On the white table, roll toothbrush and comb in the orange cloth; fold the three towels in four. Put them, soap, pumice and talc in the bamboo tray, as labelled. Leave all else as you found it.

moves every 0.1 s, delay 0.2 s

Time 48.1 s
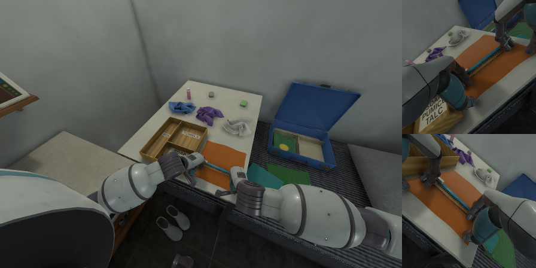C549 R540670311500600503518497598034t521531654i530585655m506585655e643596243 L495669329502600502444503417033t521469653i529415655m506415655e376635259 E522549

R500501501t501505500i500495500m500496500 L501502501t500497500i501506499m500505499
R500501502t501507500i500494500m500495500 Lt500495500i501507499m500506499
R501501502i500494500m500495500 L501502502m500506500
R501501502t500506500i500494500m500495500 L501502503t500494500i500504500m500505500
R501501503t500505500i500494500m500495500 Lt500495500i500504500m500505500
R501501503t500505500i500494500m500495500 L501502502t500494500m500505500
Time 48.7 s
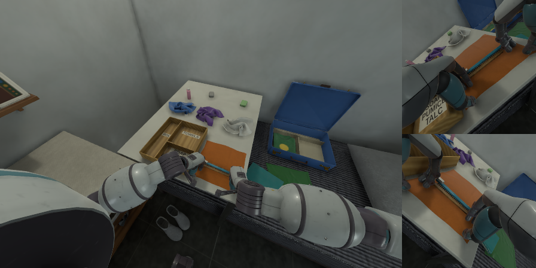C549 R540670311500600503518497598023t522536654i530580655m506581655e643596243 L496669330502600502444502417026t521467653i530421654m506421654e376635260 E522549

Rt500506500i500493500m500494500 L501501502t500493499i500504500m500505500
R501501502t500506500i500493500m500494500 L501501503t500493499i500504500m500505500
R501501503t500506500i500493500m500494500 Lt500494500m500505500
Rt500506499i500493499m500494499 L501500502i500504500m500505500
Rt500507499i500493499m500494499 Lt500495500i500504500m500505500
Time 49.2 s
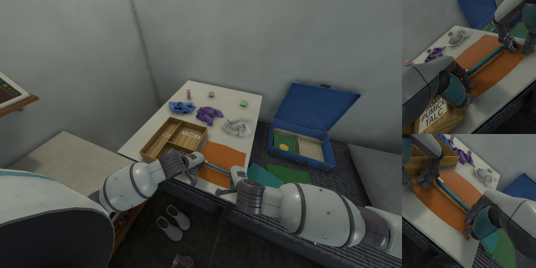C549 R540670312500600503518497598006t522544654i530569655m506571655e643596243 L496669331502600502444503417011t521459653i530427654m506429655e377636260 E522549

Ri500494499m500495500 Lt500494500i500504500m500505500
Rt500505500m500496500 Lt500494500i500505500m500505500
Rt500506500m500496500 Lt500494500i500505500m500505500
Rm500499500 L500501500t500494500i500505500
Rt500507498i500494498m500499500 Lt500493500i500505500
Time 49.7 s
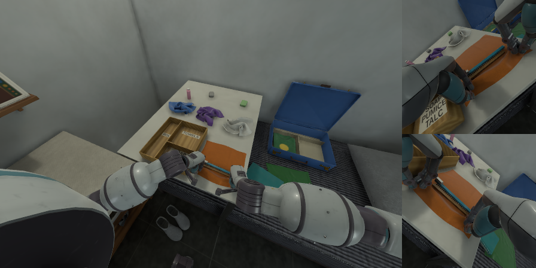C549 R540670312500600503518497598000t521549654i530563655m506563654e643596243 L496669331502600502444503417000t521452654i530433655m506437655e377636260 E522549

Rt501511496i499492497m500497499 Lt500495498i499503499m500502499
Rt501512496i499491497 Lt501491497i499506498m500503499
Lt501488496i499508497m501504498
hold
hold
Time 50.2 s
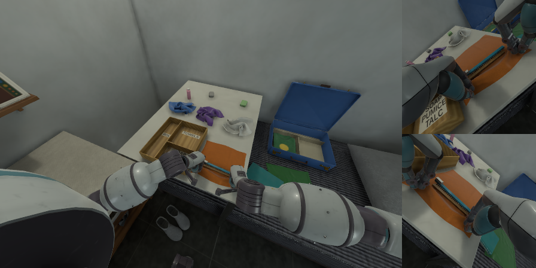C549 R540670312500600503519497598000t521550654i530564655m506561654e643596243 L496669331502600502444503417000t521450654i530435655m505439655e377636260 E522549

hold
R501497501t502520493i499486495m500496498 L500497500t502480493i499513495m500505497
R501494501t504531486i499478490m501492495 L500494500t504469487i499521491m500509495
R500492500t505538482i498474487m501490494 L500492501t505462482i498525488m501511493e499497508
R501493499499500500500t506537482i499474487 L500493501499500501500i499526488e499497509
R503493500 L499493502e500498508
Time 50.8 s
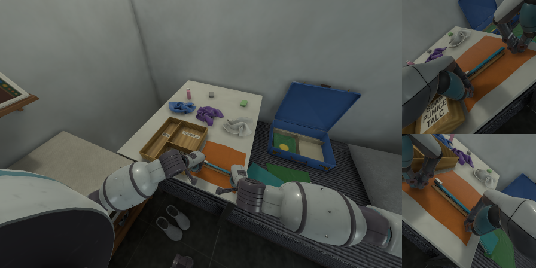C549 R540668312500600503519497598000t520553653i530563655m506560653e643595243 L496667331502600502444503417000t520447654i528436655m506441654e377635262 E522549

R505493501498500500500 L499493503498500501500t500502500i499500500m498495501e501498507
R506496500497500501500t501499500i500502499m500505501 L498496503497500502500e501499509
R506495500497500501500 L498495504i499500499e501498509
R504498500t501499500 L498498503e500499505
Rt502513495i499490497m501497499 Lt501496499i500502499m500501500e501500502
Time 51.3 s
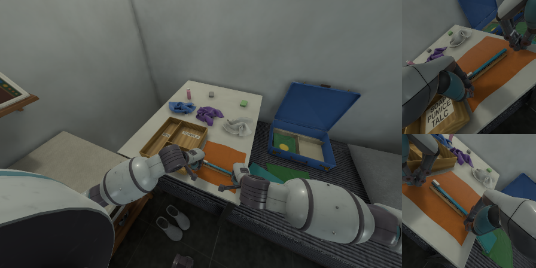C549 R543665312499600499519501598000t520552653i530566655m505563654e645592243 L495664332500600499444499417000t520450654i530435655m506436655e377634266 E522549

Lt502492497i500505498m501502498
Rt501506498i500494499m500498500 Lt502494498i500504499m500502499
Rt501500500i500499499m500501500 Lt501498499i500502499m500500499
Rt501499499m500501500
Rt501497500i500502500m500504501 Lt501500500i499500500m500497501
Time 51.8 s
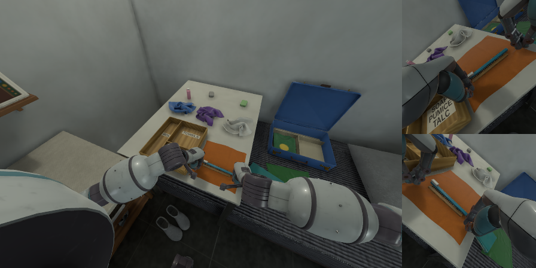C549 R543664312499600499518501598000t520552653i531565655m506563654e645591243 L495663332499600499444499417000t520448653i530435655m506436654e377634266 E522549

Rt500487501i500512502m500513502 Lt501511501i500489501m500489501
Rt500476501i501521501m500519500 Lt501521501i500478500m500476501
Rt500475500i500522500m500521500 Lt501526500i500475499m500480500
Ri500517498m500516499 Lt500518499m500484499
Ri499509499m500511500 Lm500492500
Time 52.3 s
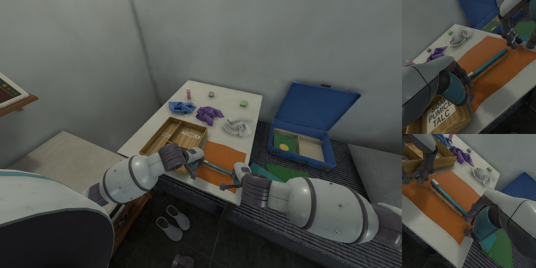C549 R543664312499600499519501598032t520531654i531584656m506582655e645591243 L495663332499600499444499417030t521467654i530416655m506416655e377634266 E522549

Lm500495500
Rt501500500i499501500
hold
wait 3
R501503499t500501500i500499500m500499500 L500503499t500499500
R501505498500501500500t500506500i500496500m500498500 L499505499499499500500t500495500i500502500m500502500
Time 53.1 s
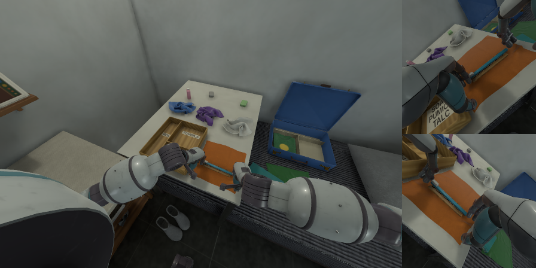C549 R543664312499600499518502598048t521524653i530593655m506592655e645591243 L495663332499600499444499417047t521476653i530408654m506408655e377634266 E522549

R501507498500502500500t500501500i500499500m500499500e499501500 L499507499t500499500i500501500m500501500
R501506499500502500500t500505499i500496499m500498499 L499506500500498500500t500498500
R501506500t500498500i500501500m500499500 L499507500t500502500
R501507499500501500500m500500501 L499507499500498500500
Rm500501501 L499504499
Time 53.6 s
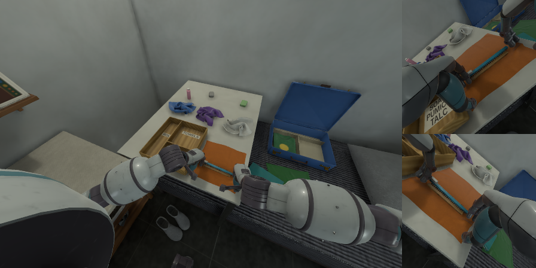C549 R543667311499600498521502598042t521528653i530589654m506590654e645592243 L495666332499600498445498416044t521473653i530409654m506409655e377635265 E522549

R501501499500501500500
R500500500m500500499
hold
hold
hold
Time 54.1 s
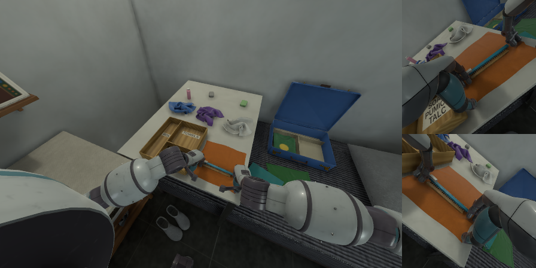C549 R544669311499600499522502598045t521525653i530591655m506591654e645593242 L494668332499600498447498415045t521475653i530409654m506409655e377635263 E522549

R500502500 L500502500
R500504500 L500503500
L500503500
hold
hold
hold
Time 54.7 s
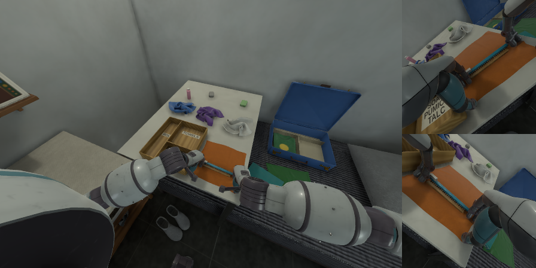C549 R544670311499600498522502598045t521525653i530591655m506591654e644594242 L494669332499600498447498415045t521475653i530409654m506409655e377635263 E522549

R500501500 L500501500
hold
R500501500 L500501500
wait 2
R500501500 L500502500i500501500
R500502500
hold
Li500500501m501500500
Ri501500500 L500502500
hold
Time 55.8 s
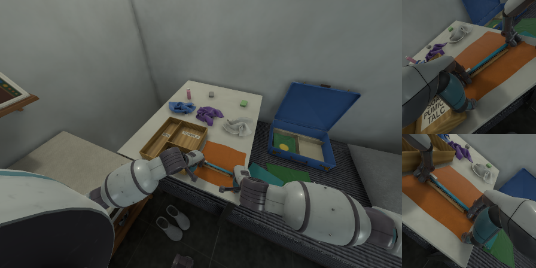C549 R544670311499600499522501598045t521525653i530591654m506591654e644594242 L494669332500600499447499415045t521475653i530410655m506409654e377635263 E522549

hold
Rt500501500i500499500m500499500 Lt500499500i500503500m499501500
Rt500505500i500495500m500495500 Lt500495500i500506500m499505500
Rt500508500i500492500m500492500 Lt500492500m500508500
Rt500510500i500489500m500490500 Lt500490500i500507499m500510500
Rt500502500i500498500m500501500 Lt500497500i500507499m500505500
Rt500506499i500496499m500499500 Lt500497500i500506500m500504500
Rt501507499i500496499m500498500 Lt500501500i500499500m500499500
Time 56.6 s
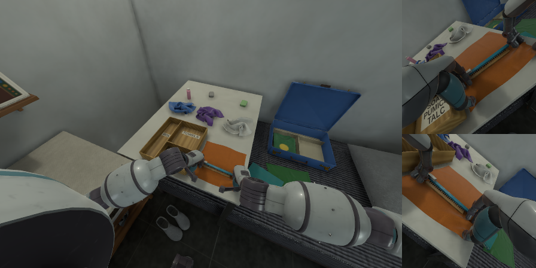C549 R544670311499600499522501598028t521534653i530583655m506582654e644594242 L494669332500600499447499415029t521466653i530416655m506418654e377635263 E522549

Lt500497500i500501500m500502500
Rt500504499 Lt501492498i500504498m500503499
Rt500503500i500497500m500498500 Li500505499
Rt500503500 Lm500503499
Ri500497500m500498500
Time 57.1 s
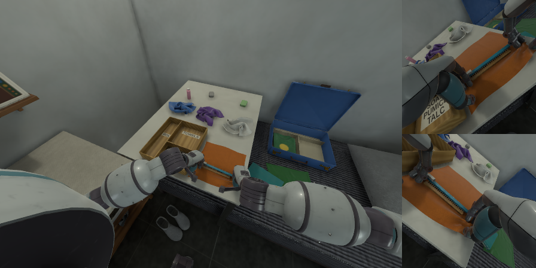C549 R544670311499600499522501598018t522541652i530578654m506580654e644594242 L494669332500600498447499415018t522460652i530421653m506422654e377635263 E522549

Rt500502500i500497500m500498500 Lt499505502i500498501m500498501
Rt499500500 Lt499505502i500497501m500498501
Rt499499500i500499500 Lt499500500i500500501m500500501
Rm500499500 Lt500501501i500497501m500499501
Rt500498500i500501500 Li500499501
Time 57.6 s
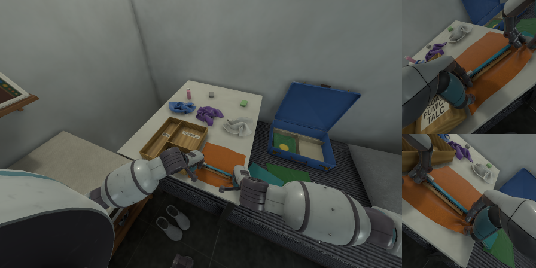C549 R544670311499600499522501598013t522543652i530576654m506577654e644594242 L494669332500600498447498416019t522462653i530422654m506422654e377635263 E522549

Lt500502501i500498501m500498500
Rt500498501
Rt500498501 Lm500498500
Rm500501501 Lm500499500
Lm500501500
L499502500t500503500i500494501m500497500
L499502499t500507500i500489501m500494500
L498502498t500510500i500484500m500490500
L498502498t500509500i500482500m500491500
L499502498i500485500
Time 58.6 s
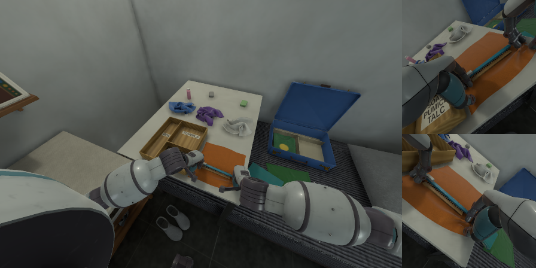C549 R544670311499600499522502598016t522541653i530576654m506577654e644594242 L494669332500600498446499416030t521467654i530418655m506416654e377635262 E522549

L499502498i500490500
L499502498
L498502498i500498500
L498502498i501500500
L498502498i500502500
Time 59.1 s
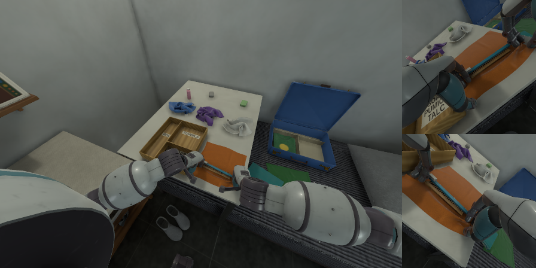C549 R544670311499600499522502598016t522541653i530576654m506577654e644594242 L493669330500600499447499416048t521474654i530402654m506408654e376635261 E522549

L499502498500500500500i500504501
Li500504501
Li500505501
Li500506500
Li500506499
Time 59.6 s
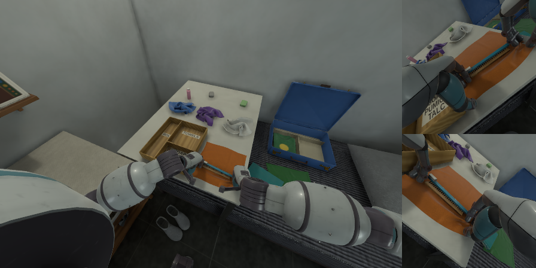C549 R544670311499600499522502598016t522541653i530576654m506577654e644594242 L493669330500600499447500415048t521475654i530404655m506409654e375634260 E522549

Li500505499
Li500504499
hold
hold
L500502500500500500500
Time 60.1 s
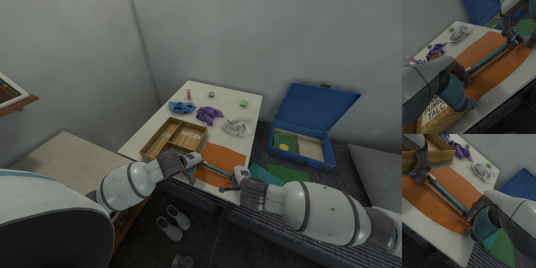C549 R544670311499600499522502598016t522541653i530576654m506577654e644594242 L493669330500600499447499415045t521475654i530410654m506409654e375634260 E522549

L500502499501500500500
Li500501501m500501501
L500502500i500500501
Li500499500
Li500498500
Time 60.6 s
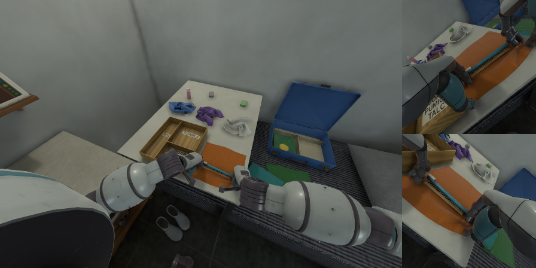C549 R544670311499600499522502598016t522541653i530576654m506577654e644594242 L493669329500600500447500415043t521474653i530412655m506409655e375634260 E522549

Lt500497500i500503500m500503500
Lt500493500i500507500m500507500
Lt500490500m500506500
Lt500494500i500505500m500506500
L501503501t500494500i500505500m500505500
Lt500497499i500501500m500501500
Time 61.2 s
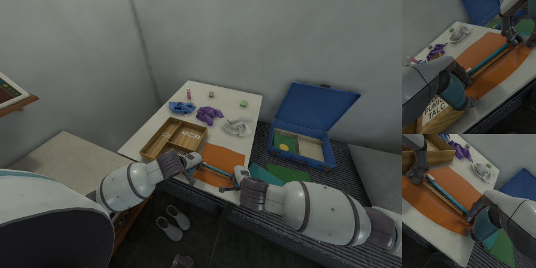C549 R544670311499600499522502598016t522541653i530576654m506577654e644594242 L493669329500600500447500415033t521470654i530417655m506416655e375634260 E522549

Rt500499500 Lt501492498i500503499m500502499
L500503501t501488498i500505499m500503499
L500502501t501490498
hold
L500502501i500503499m500502499
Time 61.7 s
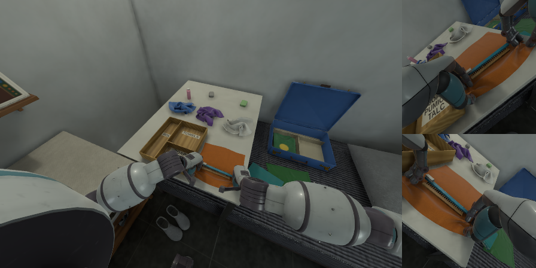C549 R544670311499600499522502598016t522540653i530576654m506577654e644594242 L493669330500600500447500415016t522459652i530423654m506421654e375634260 E522549

L501502501m500501500
Lt499501500i500501500
L501501501t499502501
Lt499503501i500499501
L501501502
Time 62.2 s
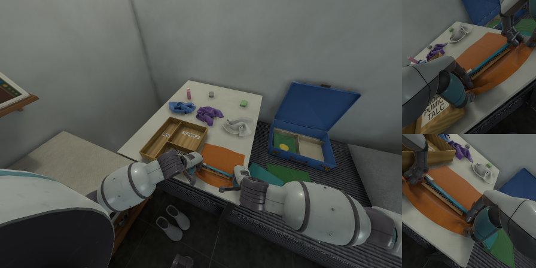C549 R544670311499600499522502598016t522540653i530576654m506577654e644594242 L493669330500600500447500415013t522457652i530425653m506423654e375635260 E522549

Lt500502501
Lt500502501i500498501
hold
L501502501
hold
L500502501
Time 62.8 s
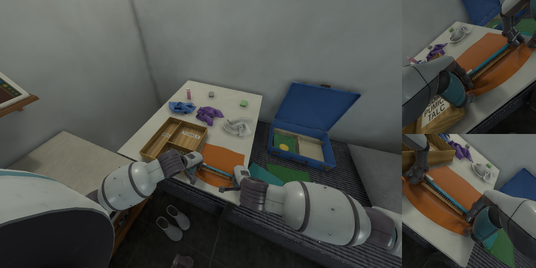C549 R544670311499600499522502598016t522540653i530576654m506577654e644594242 L493669331500600500447500415015t522459653i530425654m506423654e376635261 E522549

hold
Lt500501500
hold
Rt500502500i500499500m500499500 Lt500499500i499500500m500501501
Rt501507498i499496499m500498499 Lt500493498i500504499m500503500
Rt501513496i499492498m500496498 Lt501487497i500508498m500505499
Rt501515495i499491497m500495498 Lt501484495i500510497m500505498
Rt501510497 Lm500504499
Li500505498m500503499
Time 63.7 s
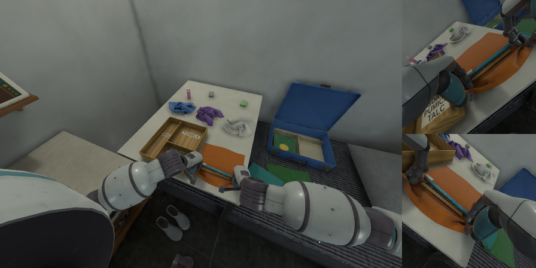C549 R544671311499600499522502598003t522549650i529571653m506574653e644594242 L493669331500600500447500415003t522451651i530430653m506426653e376635261 E522549

Ri500497499m500499500 Lt501493498
Rt501504499m500499500 Lt501493498i500506498m500502500
Ri500496499
Ri500495499m500499500 Lt501492498i499507498
Rt501504499m500499500 Lm500501500
Rt501505499m500498500 Li499508498m500502500
Ri500495499 Lt501491497
Rt501505498 Li500509497
Rt501506498i500493498m500498500 Lt501490496i500509497m500502499
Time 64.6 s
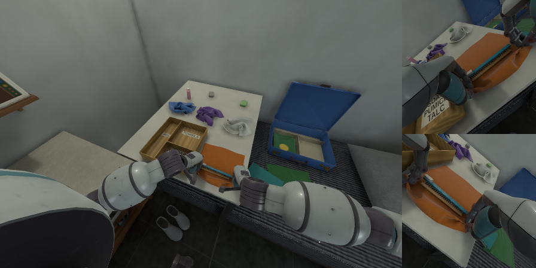C549 R544670311499600499522502598000t522554649i529568652m506569652e644594242 L493669331500600500447500416000t522449651i529431653m506432653e376635261 E522549

R500498500 L500499500
R500494500t501507498 L500495500
R500491500i500493498m500499500 L501491501t501490497
R500490500 L501490501
R499491500t501507498m500499500 L501490500
R499491500t501508497i499492497e501494505 L501490500i499510497
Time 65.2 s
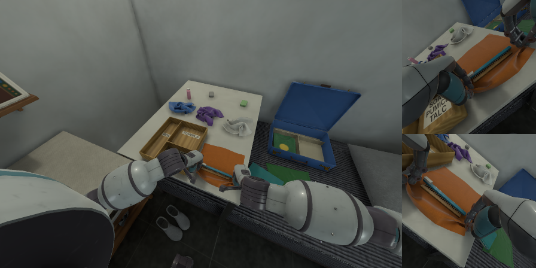C549 R544668311499600499522501598000t522555650i530568653m506567652e645593242 L494667331500600500447500415000t522449651i530431654m506434652e376635261 E522549

R499490500t500494503i500501501m500501502 L502490501t501489496
R499490500t500496503i500499501m500499502 L501490501
R499492500i500498501m500498502 L501492501i500511496m500502500
Rt500501501i500496500
Rt501505499i500496499m500498499
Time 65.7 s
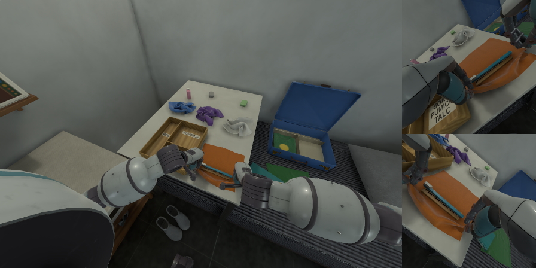C549 R543662311499600499522502598000t521550653i530568655m506566655e645590243 L494661331500600500447500415000t521449651i529431654m506434652e377635264 E522549

Rt502513496i500491497m500496498 Lt502488496
Rt502515495i499490496m500495498
Rt501510497i499493498m500497499
R500502500500501500500t501503498i500498498m500503500
R500504499500503500500t501489500i501511501m500510501
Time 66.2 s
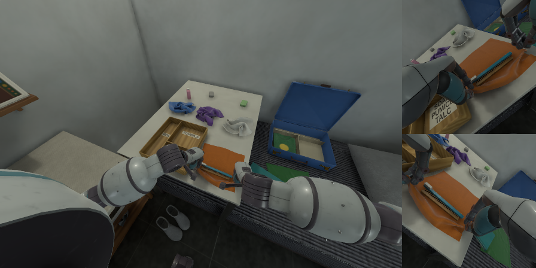C549 R543662311499600499522502598000t521553653i529566655m506563654e645590243 L494661331500600500447500415000t522449651i530431654m506434653e377635264 E522549

R500506499500504500500t500479501i501519501m500521501 Lm500502499
R500506499501505499500t500476501i500516501m500516500
R500506500501505499500t500484500i500512499m500514500
R500506499500504499500t500493500i499505499m500507500
R500506499500504500500
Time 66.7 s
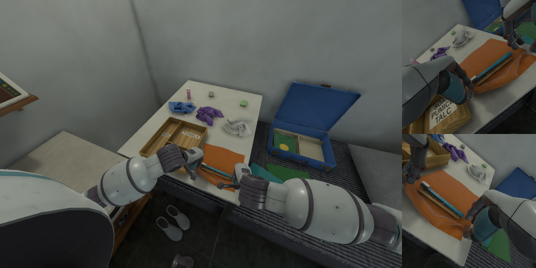C549 R543664311500600499529501596033t521530653i530584655m506583654e643594244 L494661331500600500447500415000t522449651i530431654m506435652e377635264 E522549

R499506499501504500500
R499506500
R500506500500502500500
R500506500
R500506500
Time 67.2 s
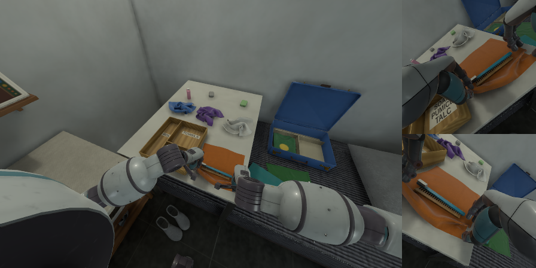C549 R543667311500600500534500594038t521528653i529587655m506587654e642597244 L494661331500600500447500415000t522449651i530431654m506435652e377635264 E522549

R500505500e499500502
R500505500
R500504500
hold
hold
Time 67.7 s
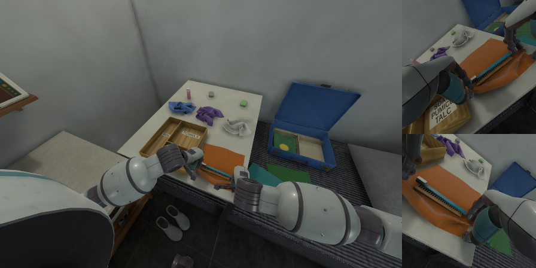C549 R543670311499600500535500594038t521528653i529587655m506587654e641598244 L494661331500600500447500415000t522449651i530431654m506435652e377635264 E522549

Rt501501500
Ri501501500
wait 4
R501502500t501504500i500497500m500497500
R501502501t500506500i500496500m500495500
Ri500496500
R501502501t500506500i500495500m500495500
R501503502t500506500i500495500m500495500
R502503502i500495500m500495500
